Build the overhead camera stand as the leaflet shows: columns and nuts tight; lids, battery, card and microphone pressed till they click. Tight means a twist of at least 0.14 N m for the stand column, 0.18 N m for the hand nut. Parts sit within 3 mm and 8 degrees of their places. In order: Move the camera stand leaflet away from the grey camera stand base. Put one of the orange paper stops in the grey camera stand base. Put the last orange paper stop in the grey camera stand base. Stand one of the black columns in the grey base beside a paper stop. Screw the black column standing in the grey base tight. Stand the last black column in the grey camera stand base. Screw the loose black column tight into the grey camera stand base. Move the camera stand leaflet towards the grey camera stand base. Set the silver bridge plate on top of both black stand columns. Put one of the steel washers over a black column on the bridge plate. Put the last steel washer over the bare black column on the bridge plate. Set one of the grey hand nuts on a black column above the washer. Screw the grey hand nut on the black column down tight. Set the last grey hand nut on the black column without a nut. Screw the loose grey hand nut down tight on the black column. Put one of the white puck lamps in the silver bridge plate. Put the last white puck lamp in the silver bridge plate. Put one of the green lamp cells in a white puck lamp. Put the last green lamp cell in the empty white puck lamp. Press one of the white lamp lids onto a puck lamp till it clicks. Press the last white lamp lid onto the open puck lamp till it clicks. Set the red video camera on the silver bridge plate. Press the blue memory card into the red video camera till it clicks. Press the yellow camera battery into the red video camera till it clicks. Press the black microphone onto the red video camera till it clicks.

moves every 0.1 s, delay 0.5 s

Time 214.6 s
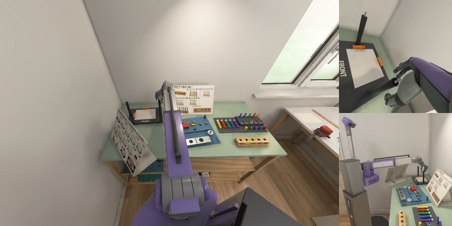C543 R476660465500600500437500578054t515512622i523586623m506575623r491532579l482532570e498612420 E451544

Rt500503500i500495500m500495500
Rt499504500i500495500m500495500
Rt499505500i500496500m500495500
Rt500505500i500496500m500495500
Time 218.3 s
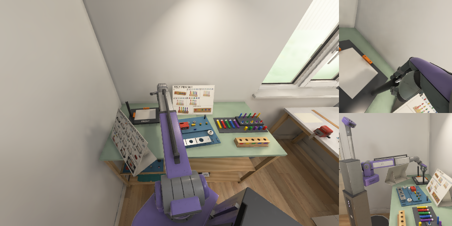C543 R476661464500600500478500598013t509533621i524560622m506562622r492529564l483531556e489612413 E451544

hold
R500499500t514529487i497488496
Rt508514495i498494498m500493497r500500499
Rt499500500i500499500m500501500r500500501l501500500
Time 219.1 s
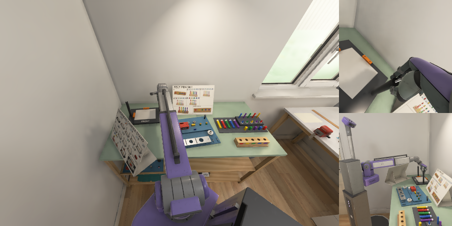C543 R476661464500600500478500598014t511533622i524560622m506562622r492529564l483531556e489612413 E451544

Rt501495500i500507501m500505500r500500501l501500502
Rt504492499i500509500m500508500r500500503l500500504
Rt504492500i499510500m500509500r499501509l500500509
Rt503496500m500506500l500501510
Ri499502499m500502500l500501506
Rt501500500m500499500r500501503
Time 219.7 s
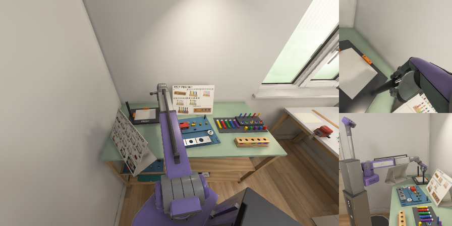C543 R476660465500600500478500598020t510529622i525563623m506565623r492529564l482531556e489612413 E451544

Rr500501503l500501502
Rl500501502
Rr500501502l500501502
Rl500500503
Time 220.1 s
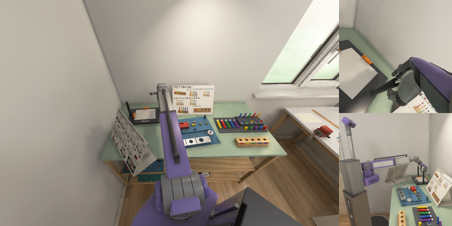C543 R476661465500600500479500598037t514521622i524573623m506574623r491530574l482532566e489612413 E451544

hold
R500496499t500497500i500503500m500503500
R500483499t500494500i500507500m500507500
R500469497500501500500
R496462491498506500500
R491464481495511499500
R484474468493515499500
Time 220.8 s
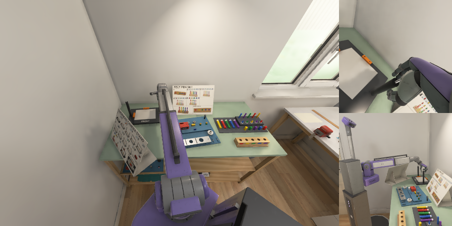C543 R476660465500600500479500598037t515521622i523573623m506573623r491531578l482532570e489612413 E451544

R480484458492517499500
R476491452492517500500
R475494450492517500500
R475496448491518500500
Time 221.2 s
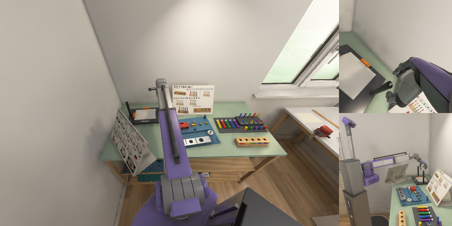C544 R479652462500600498484502599049t514516622i523579623m506580623r491531578l482532570e492607412 E451544

R476496449491518501500
R476495449492518502500
R476496449492518502500
R476496448491517503500
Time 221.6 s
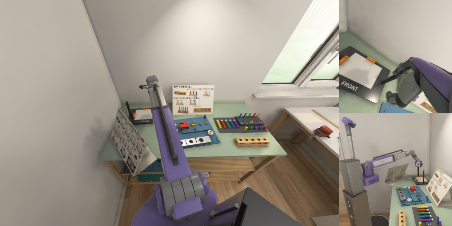C543 R466642445498599488507512599049t514516622i523579623m506580623r491531578l482532570e477594401 E451544

R476495449491517503500
R476495449492518504500
R476496448492518504500
R476496448492518505500
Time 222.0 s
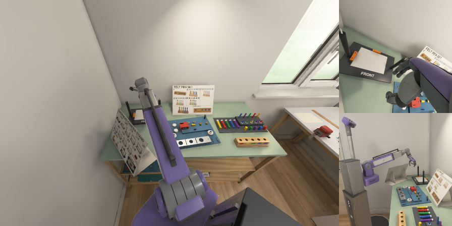C543 R455641424492597479531522592049t515516622i523579623m506580623r491531578l482532570e465592387 E451544

R477497450493517505500
R481500457493515505500
R486502466494513504500
R493502482
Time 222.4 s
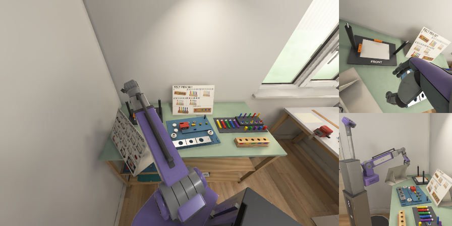C543 R445639403481594473552533579049t515516622i523579623m506580623r491531578l482532570e456589374 E451544

hold
R500500500499500501500
hold
hold
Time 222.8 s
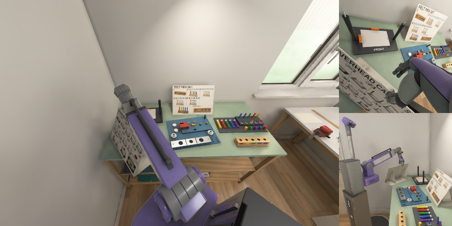C543 R436638385469590471565543562049t515516622i523579623m506580623r491531578l482532570e450588361 E451544

R501501499
R500503499
R499505498
R499505498
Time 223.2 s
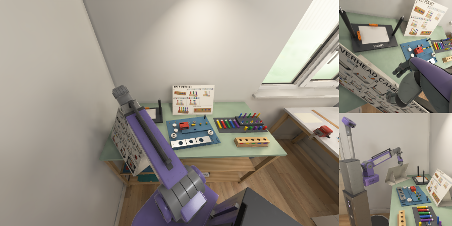C543 R434638382466589470567545559049t515516622i523579623m506580623r491531578l482532570e449588358 E451544

R499506498
R499505499
R499505499
R499505499
R499505498
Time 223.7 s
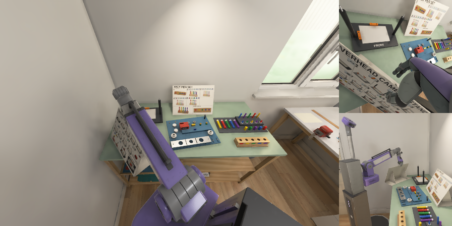C543 R434640381466589470567545559049t515516622i523579623m506580623r491531578l482532570e449589358 E451544

R499505498
R499505498
R500505499
R500505499
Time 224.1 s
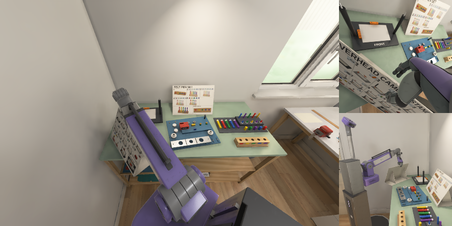C543 R433642381466589470567545559049t515516622i523579623m506580623r491531578l482532570e449591357 E451544

R499505499
R499505498
R499505498
R500504499
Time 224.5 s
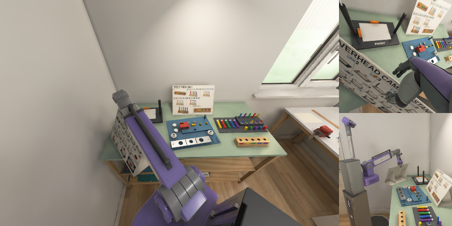C543 R433644380466589470567545559049t515516622i523579623m506580623r491531578l482532570e448593357 E451544

R500502500
hold
hold
hold
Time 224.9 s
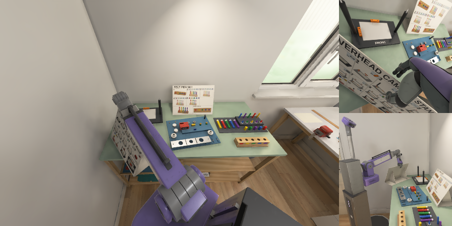C543 R432647380466589470567545559049t515516622i523579623m506580623r491531578l482532570e448595356 E451544

hold
hold
R501500501
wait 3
Rt500503500i500496500m500497500
Rt500505500i500495500m500495500
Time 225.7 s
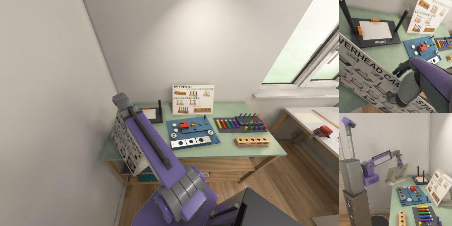C543 R432648379466589470567545559049t515516622i523579623m506580623r491531578l482532570e448596356 E451544

hold
Ri500496500m500496500
Ri500497500m500496500
Rt500502500i500496500m500496500
Rt500503500m500496500
Rt500504500i500497500m500496500
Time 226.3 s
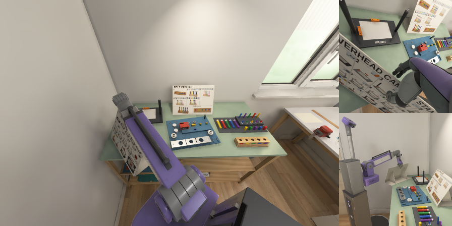C543 R432648380466589470567545559044t515518622i523576623m506577623r491531578l482532570e448596356 E451544

Rt500504500i500497500m500496500
Rt500504500i500497500m500496500
Rt500504500i500497500m500496500
Rt500504500i500497500m500496500
Rt500504500i500497500m500496500
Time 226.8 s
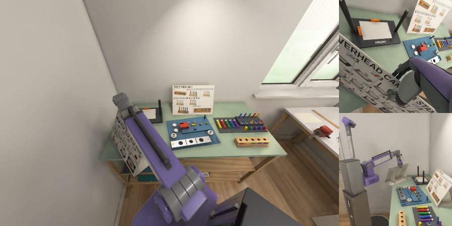C543 R432648380466589470567545559034t515522622i523571623m506571623r491531578l482532570e448596356 E451544

Rt500504500i500497500m500496500
Rt500504500i500497500m500496500
Rt500504500i500496500m500496500
Rt500504500m500496500
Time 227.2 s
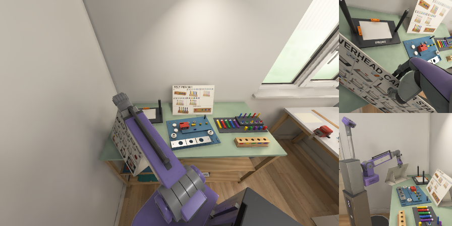C543 R432648380466589470567545559025t515526622i523567623m506566623r491531578l482532570e448596356 E451544

Rt500504500i500496499m500496500
Rt500504500i500496499m500496500
Rt500504500m500496500
Rt500499500i500501500m500496500
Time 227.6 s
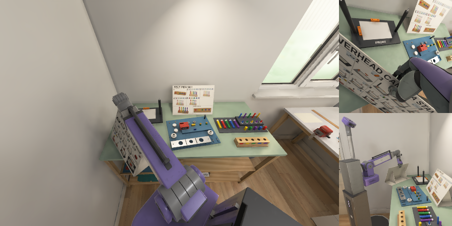C543 R432648380466589470567545559016t515531622i523563623m506561623r491531578l482532570e448596356 E451544

Rm500497500
hold
hold
Rt500502500i500504501
